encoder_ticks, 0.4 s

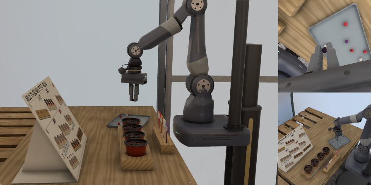R joints -1 11 111 0 57 -59, 371 5 140, 1 -1 -100, 87 -49 1, 11. Torso joints 514. Base. Camera 501 1541 447, -10 -98 -18, -100 10 2
2036,2177,3314,2043,2695,1373,11,514,0,0,2048

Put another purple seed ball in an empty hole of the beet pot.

1838,2200,3253,2048,2737,1575,9,514,0,0,2048
